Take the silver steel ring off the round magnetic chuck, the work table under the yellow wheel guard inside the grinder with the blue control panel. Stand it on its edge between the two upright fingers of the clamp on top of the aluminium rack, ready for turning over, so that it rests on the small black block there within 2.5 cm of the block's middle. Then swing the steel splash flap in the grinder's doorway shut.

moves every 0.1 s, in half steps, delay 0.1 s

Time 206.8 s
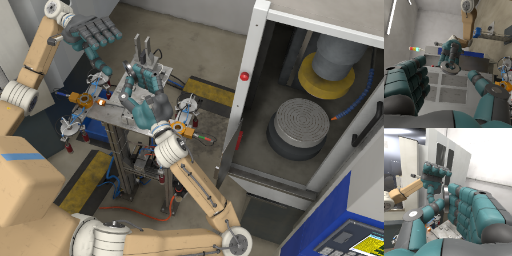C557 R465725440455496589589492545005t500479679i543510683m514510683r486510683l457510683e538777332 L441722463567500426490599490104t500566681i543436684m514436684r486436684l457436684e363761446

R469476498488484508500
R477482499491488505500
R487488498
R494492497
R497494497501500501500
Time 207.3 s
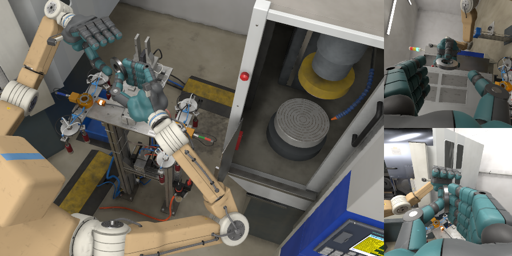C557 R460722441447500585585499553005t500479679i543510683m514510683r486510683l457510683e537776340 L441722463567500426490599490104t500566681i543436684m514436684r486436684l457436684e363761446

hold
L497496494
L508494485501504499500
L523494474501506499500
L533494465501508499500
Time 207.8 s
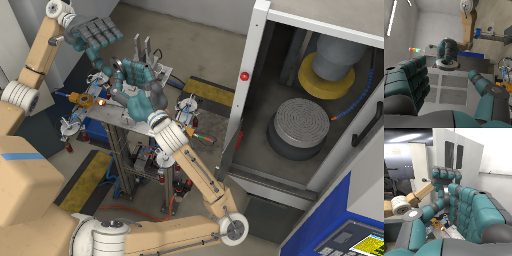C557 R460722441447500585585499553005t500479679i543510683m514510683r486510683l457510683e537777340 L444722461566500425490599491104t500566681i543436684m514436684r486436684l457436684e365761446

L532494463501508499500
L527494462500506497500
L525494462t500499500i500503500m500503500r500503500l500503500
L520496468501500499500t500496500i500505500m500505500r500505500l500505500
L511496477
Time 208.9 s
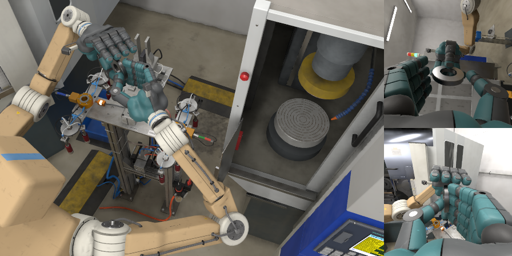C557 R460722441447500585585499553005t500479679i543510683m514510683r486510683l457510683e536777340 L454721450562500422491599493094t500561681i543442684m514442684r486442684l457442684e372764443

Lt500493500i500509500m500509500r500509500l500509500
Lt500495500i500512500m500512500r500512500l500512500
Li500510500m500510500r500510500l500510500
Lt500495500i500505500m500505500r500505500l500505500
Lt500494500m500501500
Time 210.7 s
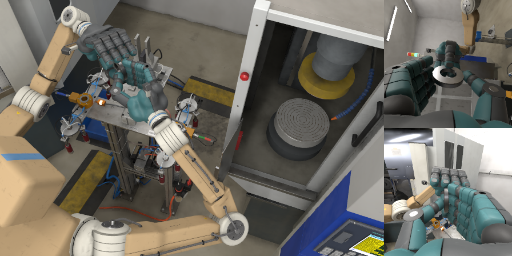C557 R460722441447500585585499553005t500479680i543510683m514510683r486510683l457510683e536777340 L454721450562500422491599493071t500551680i543454683m514454683r486454683l457454683e372764443

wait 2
Ri500491496l500491496 L494496497
Rt500509497i500496498m500494497r500494497l500496498
Rt500499500i500501500m500501500r500501500l500501500
hold
Rt500498500i500502500m500502500r500502500l500502500
Rt500498500i500502500m500502500r500502500l500502500
Rt500497500i500504500m500504500r500504500l500503500
Rt500491499i500510499m500514500r500510499l500513500
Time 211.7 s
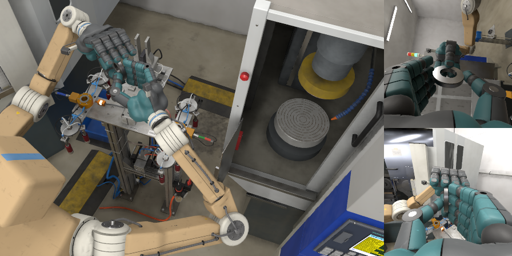C557 R460722441447500585585499553011t500475680i543512683m514512683r486512683l457512683e536777340 L453721450562500422491599492071t500551680i543454683m514454683r486454683l457454683e372765443

Rt500489500i500513500m500515501r500515501l500515501
Rt500492500i500517500m500513501r500513501l500513501
Rt500497500i500516500
Rt500502500i500513499
Rt500501500i500508500m500503500r500503500l500503500
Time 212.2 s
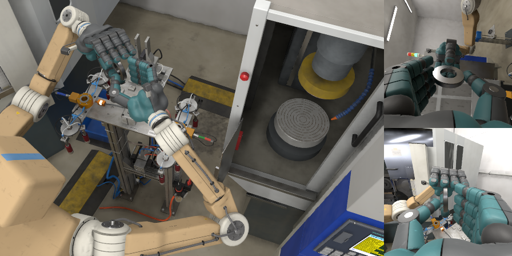C557 R460722441447500585585499553035t500467680i543527683m514527683r486527683l457527683e536777340 L453721450562500422491599492071t500551680i543454683m514454683r486454683l457454683e372765443

R505496485t500498500i500505500m500503500r500503500l500503500
R516496464i500503500
R525504453497500494500i500501500
R526514457495500483500t500499500
R524524473493500474500 L494498503500496503500
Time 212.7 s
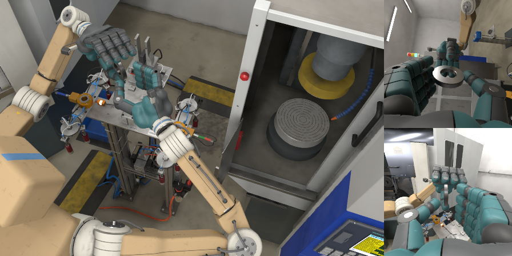C557 R465724433447504585585496553040t500466680i543531684m514531684r486531684l457531684e543754315 L453721449562500422491599493071t500551680i543454683m514454683r486454683l457454683e372765443

R521530487493500468500 L493504517498490507500
R519534494493498466500 L493508528498482510500
R520536493492498464500 L493510534499476514500
R523534490493496463500 L492510536501474516500
R525532486495492464500t500499500i500501500m500501500r500501500l500501500 L492508539501472516500
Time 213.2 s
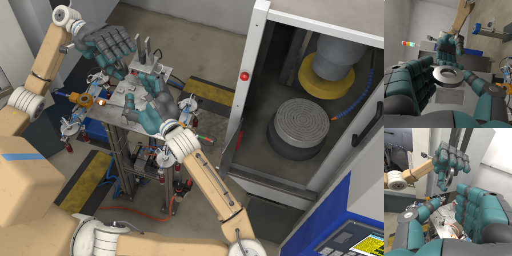C557 R471735432450526583578472556040t500466680i543531684m514531684r486531684l457531684e542743308 L453724458574507434482598490071t500551680i543454683m514454683r486454683l457454683e366767444

R523532484496490466500t500496500i500504500m500504500r500504500l500504500 L492510542500470518500
R522532486498490464500t500499500i500501500m500501500r500501500l500501500 L491512543500468518500
R522530486499488466500t500494500i500505500m500505500r500505500l500505500 L492512542499468517500
R521528484499486466500t500498500i500501500m500501500r500501500l500501500 L492512542499470517500
R518530481499484466500t500494500i500506500m500506500r500506500l500506500 L492512542500470518500
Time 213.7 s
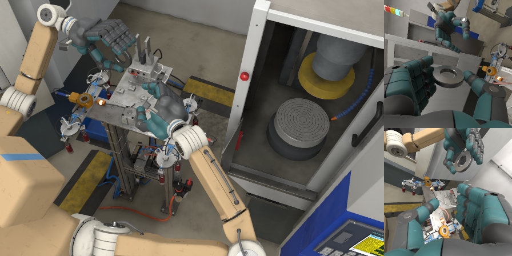C557 R478744429453543577559451564047t500462680i543535684m514535684r486535684l457535684e542742307 L452729471588521458469593482071t500551680i543454683m514454683r486454683l457454683e358768446

R518528481499484469500t500496500i500503500m500503500r500503500l500503500 L494510541500470518500
R517528480500482470500t500494500i500506500m500506500r500506500l500506500 L494512541500470518500
R514526479502480469500i500503500m500503500r500503500l500503500 L495510542500470518500
R511526479502480469500t500494500i500505500m500505500r500505500l500505500 L493510544499468517500
R511524479502480469500i500503500m500503500r500503500l500503500 L494510541499468517500
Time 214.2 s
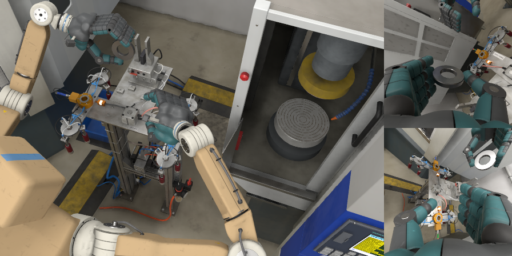C557 R482753426454556569530437571058t500457680i543540684m514540684r486540684l457540684e542744308 L451733483591537484459587471071t500551680i543454683m514454683r486454683l457454683e356767446

R511524479501478472500t500494500i500505500m500505500r500505500l500505500 L493512544500470518500
R510524478501478472500t500496500i500503500m500503500r500503500l500503500 L495510542500470518500
R510524478501478472500t500495500i500505500m500505500r500505500l500505500 L496510541500470518500
R508522476501478472500i500503500m500503500r500503500l500503500 L495510539500470518500
R508522476503476473500t500494500i500505500m500505500r500505500l500505500 L496510541500470518500
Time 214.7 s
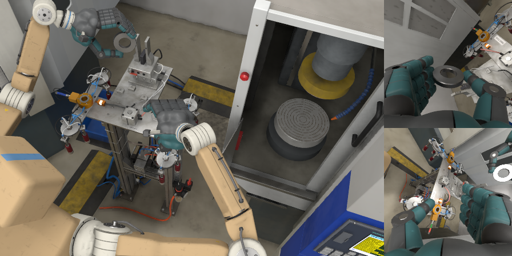C557 R485761421457567561496431573069t500451680i543546684m514546684r486546684l457546684e543747310 L451738496584553509455579458071t500551680i543454683m514454683r486454683l457454683e360764446

R508522476503476473500t500490500i500509500m500509500r500509500l500509500 L495512542500468518500
R510522475501476475500t500485500i500514500m500514500r500514500l500514500 L496510541500468518500
R508522476501476475500i500512500m500512500r500512500l500512500 L496512541500470518500
R510522478501476475500 L497508538502472517500
R510520478501474475500 L497508532501476516500
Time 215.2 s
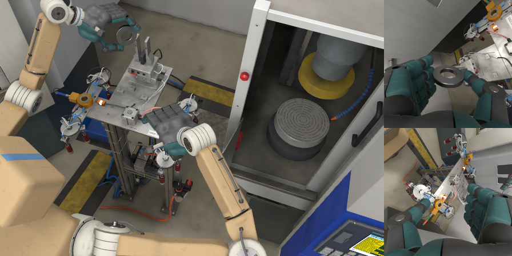C557 R487767417460575553466434567094t500439680i543559684m514559684r486559684l457559684e543748310 L450742508570566530456571446071t500551680i543454683m514454683r486454683l457454683e367760445

R508518476501476475500 L497506527501480513500
R505516479501480477500 L498504518501484510500
R505512482501482483500 L495500510503490506500
R505508485501486489500 L496496501
R503504489499492493500
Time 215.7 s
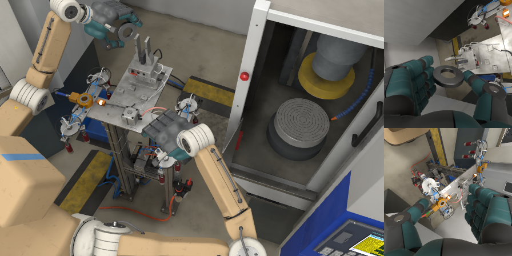C557 R490773413465581547441442556099t500436680i543561684m514561684r486561684l457561684e543750312 L450745515558571539458568440071t500551680i543454683m514454683r486454683l457454683e373756444

hold
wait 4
L497494497
hold
hold
R499498493501500499500 L499494499500498500500
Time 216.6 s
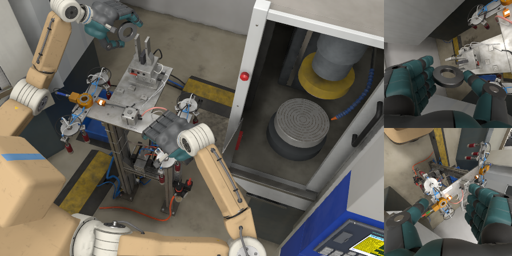C557 R490773412466582546438444555099t500436680i543561684m514561684r486561684l457561684e543751312 L451744514558571540458568440071t500551680i543454683m514454683r486454683l457454683e373756444

R502502490502494493500 L504500504500490500500
R505506485502488487500 L512506508501480501500
R508512482504482483500 L519512512501474504500
R508516479503478479500 L522514515501472504500
R510516478501474477500 L522516518503468503500
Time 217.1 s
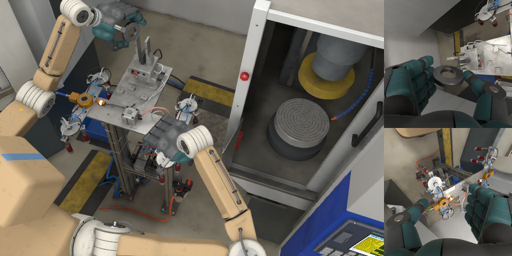C557 R492777410471585543425451545099t500436680i543561684m514561684r486561684l457561684e543749310 L455748518548573549468567433071t500551680i543454683m514454683r486454683l457454683e381756441

R510518478500472476500 L523518520504466504500
R511520477500472476500 L526520520503466506500
R511518477498472477500 L526524520501468504500
R511518477498472477500 L516536515497480506500
R511518477500472476500 L506546513493492507500
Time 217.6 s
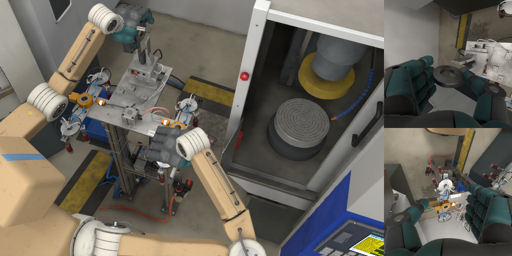C557 R496783405479591536407470522099t500436680i543561684m514561684r486561684l457561684e543753312 L462756524529575560484565426071t500551680i543454683m514454683r486454683l457454683e392750435

R511516477498472477500 L498548510491498505500
R511516477498472477500 L498544504493500504500
R512516478498472477500 L497540500494500503500
R514516477497472476500 L496536498494500503500
R514516477496472477500 L494530497496502501500
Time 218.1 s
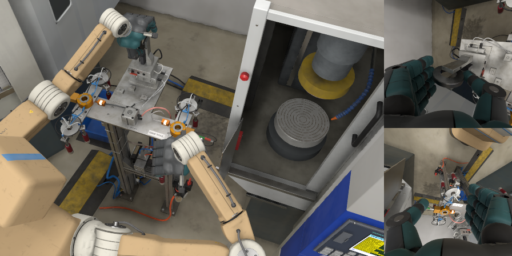C557 R499789399490595531400491495099t500436680i543561684m514561684r486561684l457561684e543755311 L464769527524581554482559421071t500551680i543454683m514454683r486454683l457454683e394745433

R515516475496470477500 L494526497497502500500
R517516477496472477500 L495522494
R518514475496474477500 L493516493500500500500
R518514475494472478500 L493512493
R521514476493472477500 L490510492
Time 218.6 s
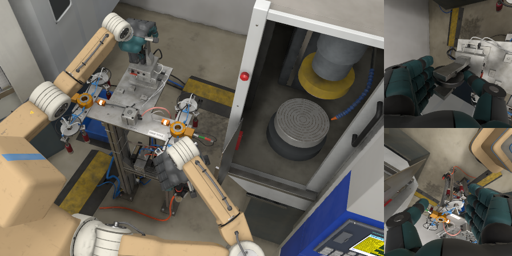C557 R505794394503597525406511467099t500436680i543561684m514561684r486561684l457561684e542756310 L464775528524581553481558421071t500551680i543454683m514454683r486454683l457454683e394747433

R521516476493472477500 L492512494
R521514476491474475500
R523514474490474477500
R524514476488474478500
R522512477490476480500
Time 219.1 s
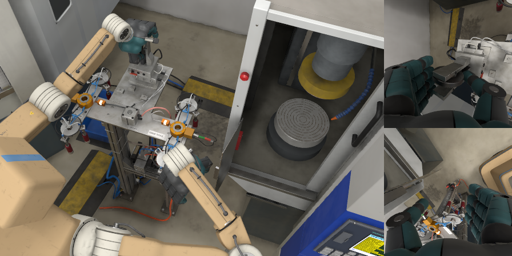C557 R512800388518596520422526443099t500436680i543561684m514561684r486561684l457561684e542761309 L464775528525581553481558421071t500551680i543454683m514454683r486454683l457454683e394747433

R519510480491480481500
R514506482492484485500
R509502486493488490500
R505498490
hold
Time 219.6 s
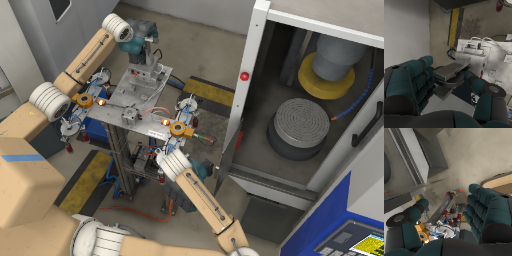C557 R515802384526595517435531431099t500436680i543561684m514561684r486561684l457561684e542763308 L464775528525581553481558421071t500551680i543454683m514454683r486454683l457454683e394747433

hold
R499496499
L490508495
L488498495
L483490493
